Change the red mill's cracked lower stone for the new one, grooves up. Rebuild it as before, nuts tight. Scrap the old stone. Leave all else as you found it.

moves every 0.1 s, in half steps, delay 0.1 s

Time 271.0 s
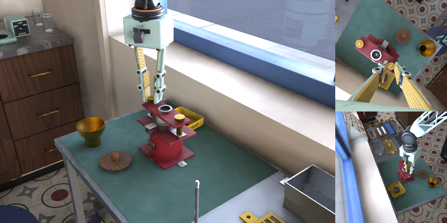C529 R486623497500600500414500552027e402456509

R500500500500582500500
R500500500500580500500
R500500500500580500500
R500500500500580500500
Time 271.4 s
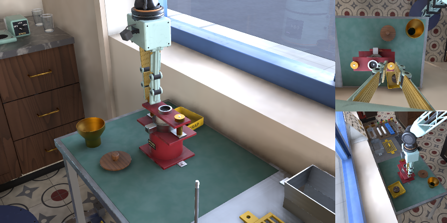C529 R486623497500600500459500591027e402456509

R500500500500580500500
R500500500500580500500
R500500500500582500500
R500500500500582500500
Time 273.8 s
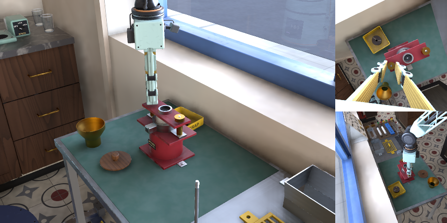C529 R486623497500600500504500400038e403456509

hold
hold
hold
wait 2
R500500500500466500500
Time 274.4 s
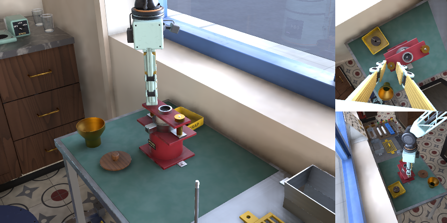C529 R486623497500600500501500400039e403456509

R500500500500432500500
R500500500500418500500
R500500500500420500500
R500500500500420500500
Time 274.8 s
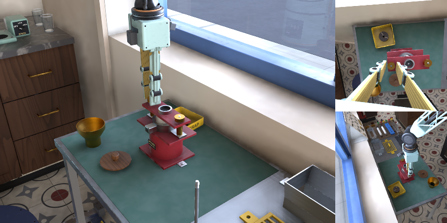C529 R486623497500600500547500412039e403456509

R500500500500418500500
R500500500500418500500
R500500500500420500500
R500500500500420500500
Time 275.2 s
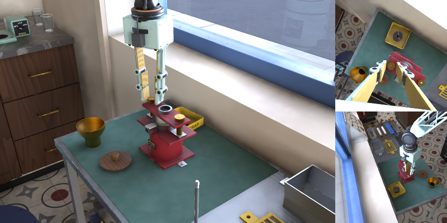C529 R486623497500600500589500454039e402456509

R500500500500418500500
R500500500500418500500
R500500500500420500500
R500500500500420500500
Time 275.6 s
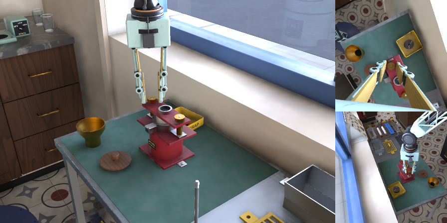C529 R486623497500600500599500512039e402456509

R500500500500418500500
R500500500499418502500
R500500500499420502500
R502500501500420500500
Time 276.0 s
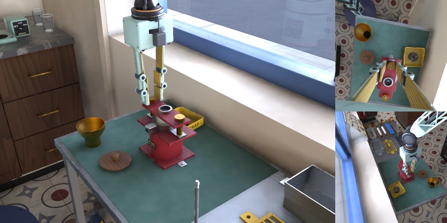C529 R486623497500600500574500567039e402456509

R500500500500420500500
R500500500500418500500
R500500500500418500500
R501500498500420500500
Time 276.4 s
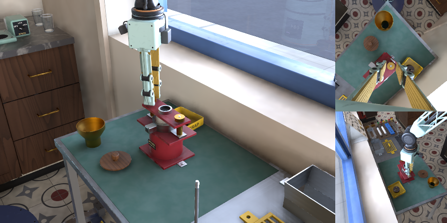C529 R486623497500600500523500597039e403456509

R500500500500420500500
R500500500500420500500
R500500500500418500500
R500500500500418500500
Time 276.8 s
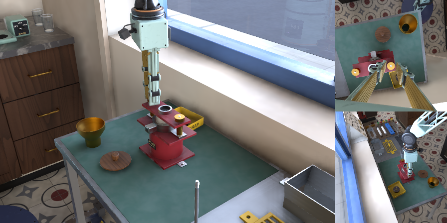C529 R486623497500600500464500593039e403456509

R500500500500420500500
R500500500500420500500
R500500500500418500500
R500500500500418500500
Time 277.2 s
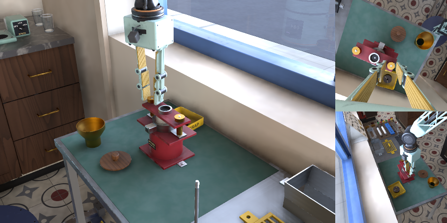C529 R486623497500600500417500556039e403456509

R500500500500420500500
R500500500500428500461
R500500500500452500500
R500500500500488500500
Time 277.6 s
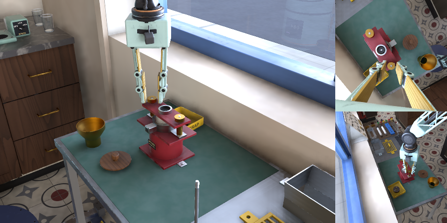C529 R486623497500600500400500504037e403456509

R500500500500534500500
R500500500500566500500
R500500500500580500500
R500500500500582500500
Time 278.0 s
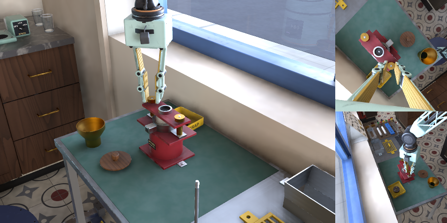C529 R486623497500600500405500532028e403456509

R500500500500582500500
R500500500500582500500
R500500500500582500500
R500500500500580500500
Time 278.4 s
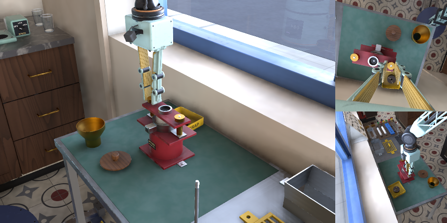C529 R487623497500600500441500581028e403456509

R500500500500580500500
R500500500500582500500
R500500500500582500500
R500500500500580500500
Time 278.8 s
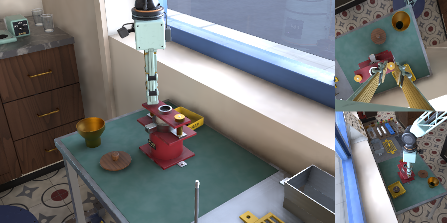C529 R487623497500600500497500600028e403456509

R499500502500580500500
R499500502500582500500
R499500502500582500500
R500500500500580500500
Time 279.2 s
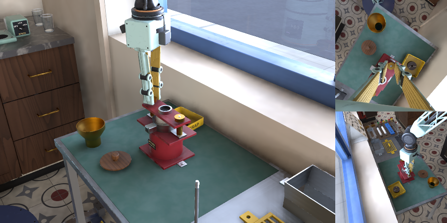C529 R486623497500600500555500584027e403456509

R500500500500580500500
R500500500500582500500
R500500500500582500500
R500500500500582500500
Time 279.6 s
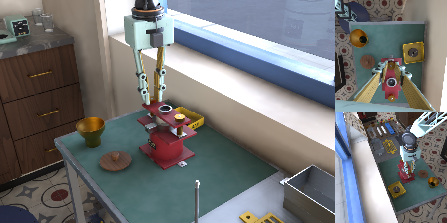C529 R486623497500600500593500538027e403456509

R500500500500580500500
R500500500500580500500
R500500500500582500500
R500500500500582500500
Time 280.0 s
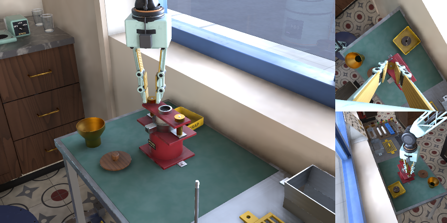C529 R486623497500600500598500479027e403456509

R500500500500580500500
R500500500500580500500
R500500500500582500500
R500500500500582500500
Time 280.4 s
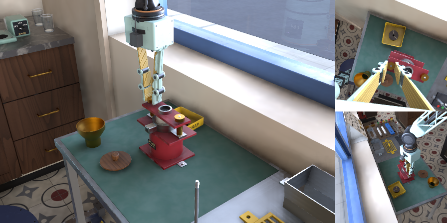C529 R486623497500600500568500427027e403456509

R500500500500582500500
R500500500500580500500
R500500500500568500512
R500500500500542500500
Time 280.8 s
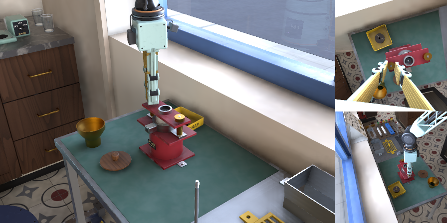C529 R486623497500600500515500401027e403456508

R500500500500520500500
hold
hold
hold
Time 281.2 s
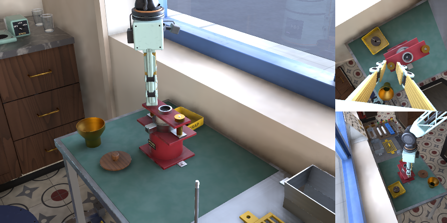C529 R486623497500600500501500400039e403456508

hold
R500500500500466500500
R500500500500432500500
R500500500500418500500
R500500500500418500500
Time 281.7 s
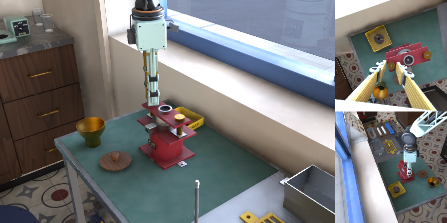C529 R486623497500600500525500403039e403456508

R500500500500420500500
R500500500500420500500
R500500500500420500500
R500500500500418500500
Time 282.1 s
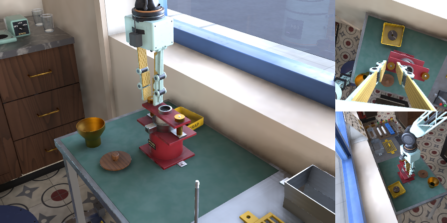C529 R486623497500600500576500435039e403456509

R500500500500418500500
R500500500500418500500
R500500500500420500500
R500500500500420500500
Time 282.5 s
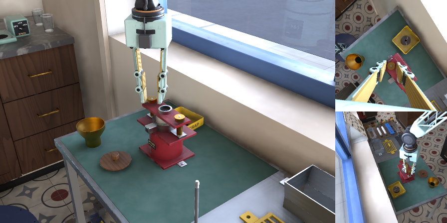C529 R486623497500600500599500490039e403456509

R500500500500420500500
R500500500500420500500
R500500500500418500500
R500500500500418500500
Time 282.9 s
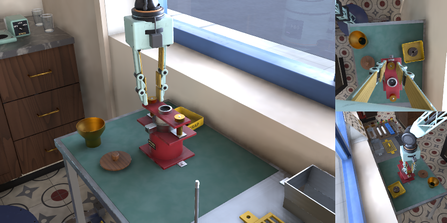C529 R486623497500600500588500548039e403456509

R500500500500420500500
R500500500500420500500
R500500500500418500500
R500500500500418500500
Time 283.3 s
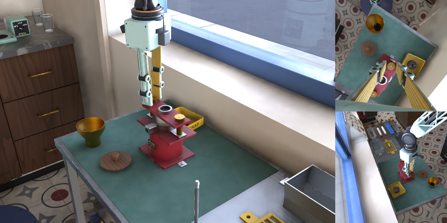C529 R486623497500600500545500589039e403456509

R500498500500420500500
R500498500500420500500
R500500500500420500500
R500502500500420500500
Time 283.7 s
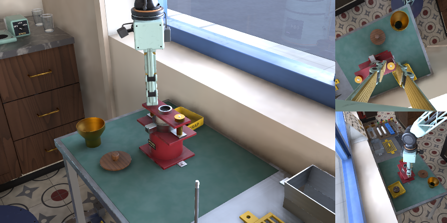C529 R486623497500600500486500599039e402456509

R500500500500418500500
R500500500500418500500
R500500500500420500500
R500500500500420500500
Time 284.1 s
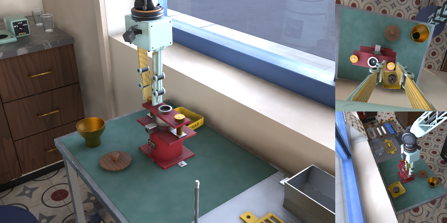C529 R486623497500600500432500573039e403456509

R500500500500418500500
R500500500500420500500
R500500500500428500461
R500500500500452500500
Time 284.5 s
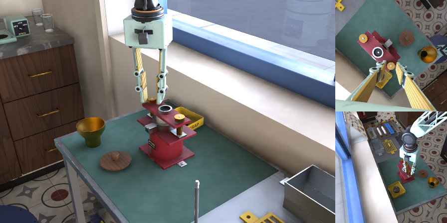C529 R486623497500600500402500522039e403456509

R500500500500486500500
R500500500500532500500
R500500500500568500500
R500500500500582500500
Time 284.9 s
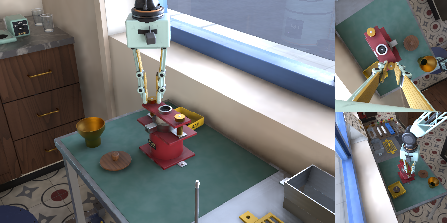C529 R486623497500600500401500510028e403456509

R500500500500582500500
R500500500500582500500
R500500500500582500500
R500500500500582500500
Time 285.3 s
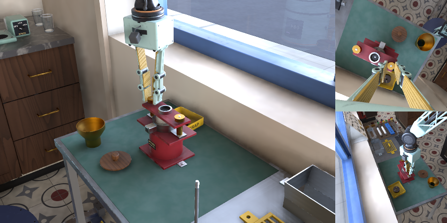C529 R486623497500600500424500565027e403456509

R500500500500580500500
R500500500500580500500
R500500500500582500500
R500500500500582500500
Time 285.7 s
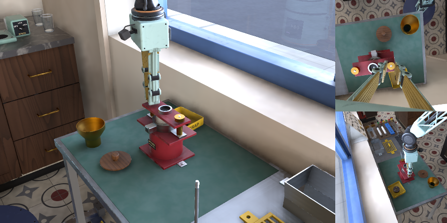C529 R486623497500600500475500597027e403456509

R500500500500580500500
R500500500500580500500
R500500500500582500500
R500500500500582500500
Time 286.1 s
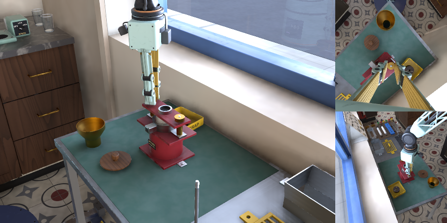C529 R486623497500600500534500594027e403456509

R500500500500580500500
R500500500500580500500
R499500502500582500500
R499500502500582500500
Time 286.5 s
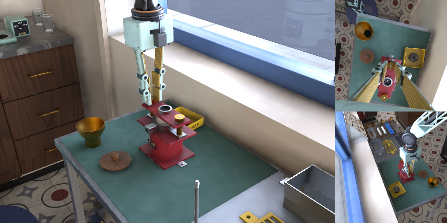C529 R486623497500600500581500558027e403456509

R500500500500582500500
R500500500502580501500
R500500500500580500500
R500500500500582500500
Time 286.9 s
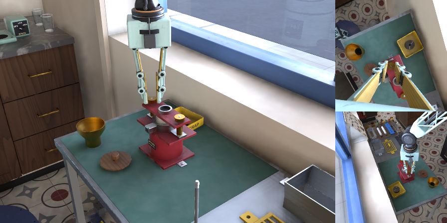C529 R486623497500600500600500501027e403456509

R500500500500582500500
R500500500501580498500
R500500500501580498500
R500500500500582500500
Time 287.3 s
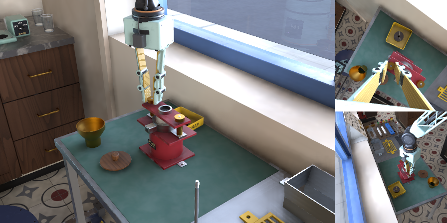C529 R486624497500600500583500444027e403456509

R500500500500582500500
R500500500500580500500
R500500500500580500500
R500500500500568500512
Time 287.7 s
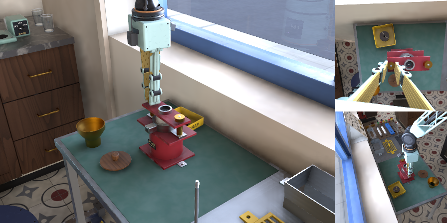C529 R486624497500600500536500407027e403456509

R500500500500544500500
R500500500500520500500
hold
hold
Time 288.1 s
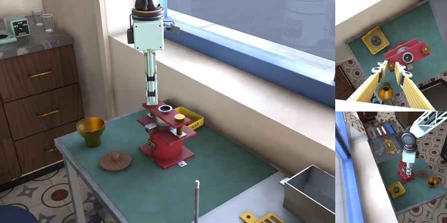C529 R486624497500600500502500400036e403456509

hold
hold
hold
R500500500500466500500
R500500500500434500500
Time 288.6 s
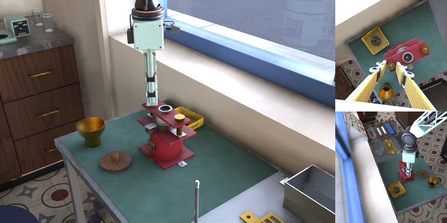C529 R486624497500600500504500400039e403456509

R500500500500420500500
R500500500500418500500
R500500500500418500500
R500500500500418500500
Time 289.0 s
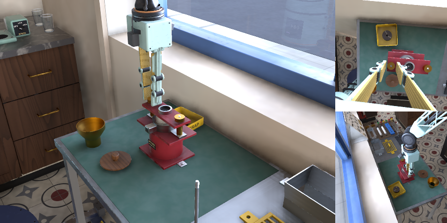C529 R486624497500600500559500419039e403456509

R500500500500418500500
R500500500500420500500
R500500500500420500500
R500500500500420500500
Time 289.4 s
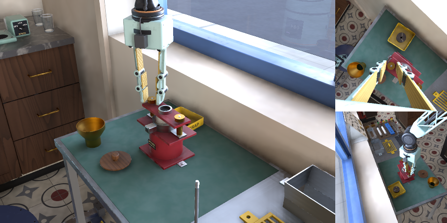C529 R486624497500600500595500468039e403456509

R500500500500420500500
R500500500500418500500
R500500500500418500500
R500500500500420500500
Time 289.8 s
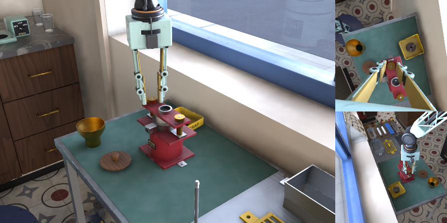C529 R486624497500600500596500528039e403456509

R500500500500420500500
R500498500500420500500
R500498500500418500500
R500500500500418500500
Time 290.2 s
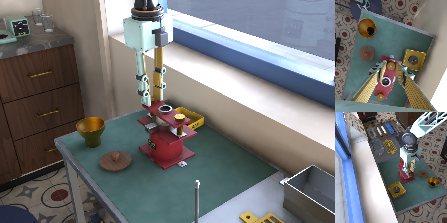C529 R486623497500600500564500577039e403456509

R500502500500418500500
R500500500500420500500
R500500500500420500500
R500500500500420500500
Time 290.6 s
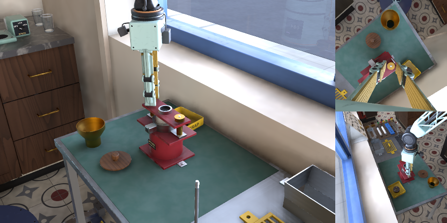C529 R486623497500600500509500600039e403456509

R500500500500418500500
R500500500500418500500
R500500500500420500500
R500500500500420500500
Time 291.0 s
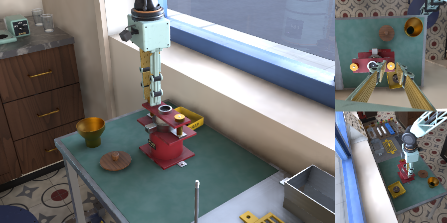C529 R486624497500600500450500587039e403456508

R500500500498420499500
R500500500498418499500
R500500500500418500500
R500500500500420500500
